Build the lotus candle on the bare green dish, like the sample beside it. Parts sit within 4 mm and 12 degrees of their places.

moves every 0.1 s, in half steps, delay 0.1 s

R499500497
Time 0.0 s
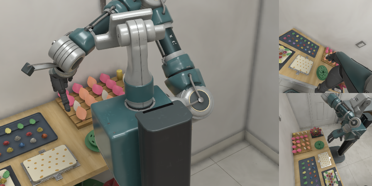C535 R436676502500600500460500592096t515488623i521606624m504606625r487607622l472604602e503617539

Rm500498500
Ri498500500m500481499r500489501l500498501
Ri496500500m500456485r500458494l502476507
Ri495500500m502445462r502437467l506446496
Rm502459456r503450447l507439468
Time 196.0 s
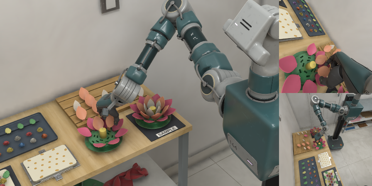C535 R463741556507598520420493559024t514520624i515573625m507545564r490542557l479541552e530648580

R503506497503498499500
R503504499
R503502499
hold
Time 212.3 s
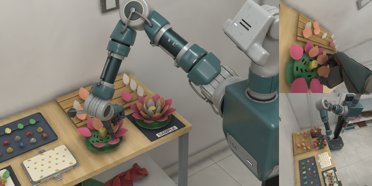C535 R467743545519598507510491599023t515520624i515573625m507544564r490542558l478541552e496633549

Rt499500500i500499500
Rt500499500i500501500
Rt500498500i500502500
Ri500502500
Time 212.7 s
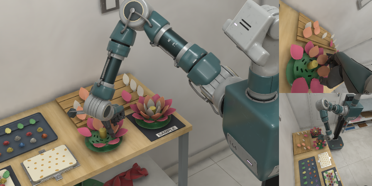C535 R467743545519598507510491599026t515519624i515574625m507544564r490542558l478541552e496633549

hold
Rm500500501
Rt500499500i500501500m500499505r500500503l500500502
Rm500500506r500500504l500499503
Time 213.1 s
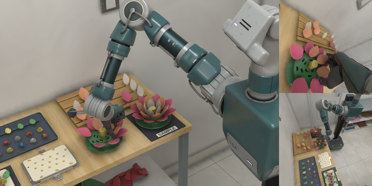C535 R467743545519598507510491599027t515518624i515576625m507544565r490542558l478541552e496633549

Rm500500506r500499503
Rm500500505r500500502
Rr500500502l500500502
R503496499r500500502
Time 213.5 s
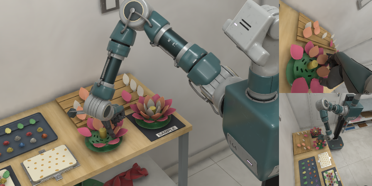C535 R467743545519598507510491599028t515517624i515576625m507544573r490541562l478540555e496633549

R503492499m500500501r500500502
R503484499r500500502l501500502
R503476499
R503468499
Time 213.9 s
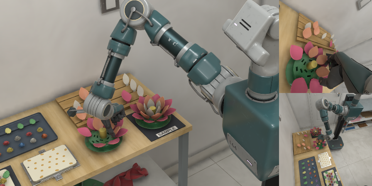C535 R467741545519598507510492599028t515517624i515576625m507543574r490541564l478540557e497632549

R503468499r500499501l500499501
R500472500500496500500
R496480505500486500500t500498500i500502500r500499501
R492488509500474500500
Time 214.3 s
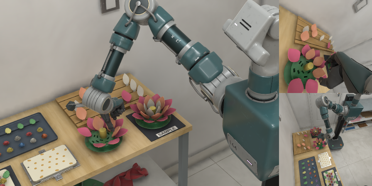C535 R467735545518598507509492599028t515517624i515576625m507543574r490541565l478539559e500628550

R482496516499460502500e516488507
R474498524498444504500e525488513
R471498526498434504500e534488522
R470498528497430501500e541488527
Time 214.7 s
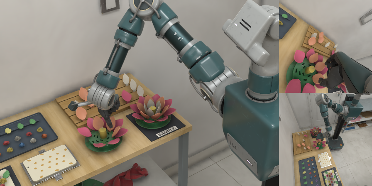C535 R462734550514598512473492596030t515515624i515578625m507543574r490540566l478539559e507625553

R469498530497426501500e544488528
R467498531497426503500e546488529
R467498531497426503500e545492526
R467498531497426503500e542496525
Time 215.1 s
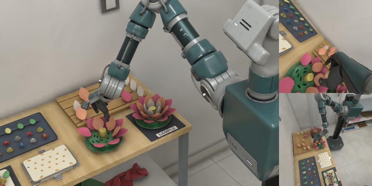C535 R455734556508599515432494573030t515515624i515578625m507543574r490540566l478539559e514623557

R466498533497426503500e537502525
R466498533496428500500
R467498531496428500500
R467496531497426501500
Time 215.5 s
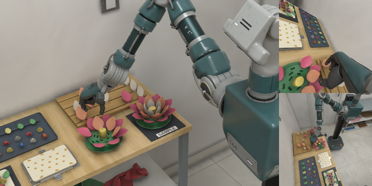C535 R445734564499599514402496520030t515515624i515578625m507543574r490540566l478539559e523623563

R468496532497428501500
R467496531496430498500
R471500526496440498500
R479504519498452499500
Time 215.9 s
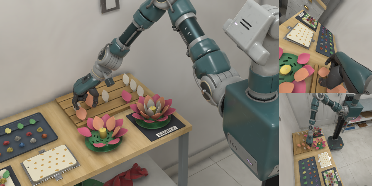C535 R438734571494599511406497467030t515515624i515578625m507543574r490540566l478539559e520629567

R489506510500468500500
R496506505500482500500
R500504500
hold
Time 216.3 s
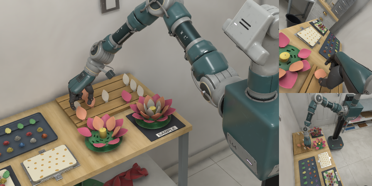C535 R435735574492599509414498448030t515515624i515578625m507543574r490540566l478539559e518633568

hold
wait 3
R500498500
R499500502
R498504505497500501500
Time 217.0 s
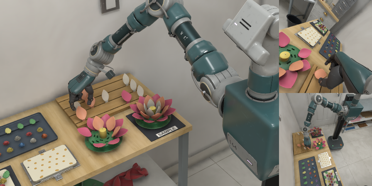C535 R434736574492599509414498448030t515515624i515578625m507543574r490540566l478539559e518634568

R496510509
R496522509
R497532507499500502500
R498534504
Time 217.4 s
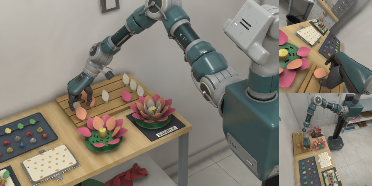C535 R433739576492599507414497448030t515515624i515578625m507543574r490540566l478539559e517638570

R502532501
R503520499
R503508497
R503502497
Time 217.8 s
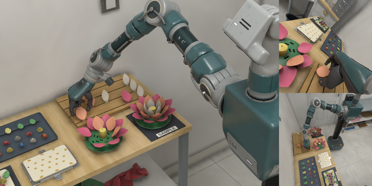C535 R433745576492599507414496449030t515515624i515578625m507543574r490540566l478539559e516643572

hold
hold
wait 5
R505496498
hold
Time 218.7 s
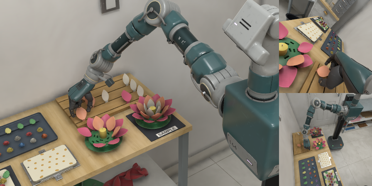C535 R433746576491599507414496449030t515515624i515578625m507543574r490540566l478539559e516644572

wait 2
Rt500501500i500499500
hold
Rt500503500i500497500
Rt500505500i500495500
R503500499i500495500
Rt500504500i500496500
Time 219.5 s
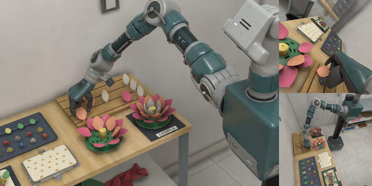C535 R433746576491599507414496449025t515519624i515574625m507543574r490540566l478539559e516644572

hold
Rt501506499i501493499m500500497r500500497l501501498
hold
R503496497504500502500t501508499i501492499m500500497r500500497l501501497
R506494496508500506500m500500497r500500497
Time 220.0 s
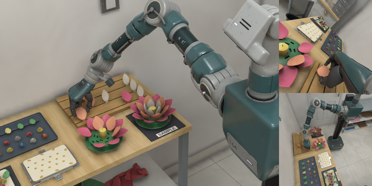C535 R433746576491599507414496449023t515520624i515573625m507543571r490540563l479540557e516644572

R507490494508500506500t500507499m500500497l500500498
R506490496m500500497r500500497l500500498
R503492497502500501500
Rm500500497r500501497l500501498
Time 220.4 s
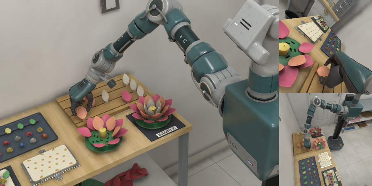C535 R434744576489599512414496448023t515520624i515573626m507544567r490540560l479540554e518641572

hold
hold
hold
Rm500501499r500501499l500500499
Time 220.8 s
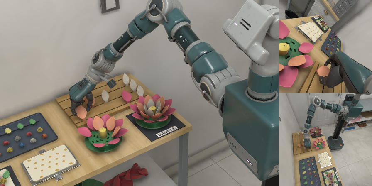C535 R433744576489599512414496448023t515520624i515573626m507544565r490541558l478541553e518641572

hold
hold
R503496499502500501500
R503494497504500502500
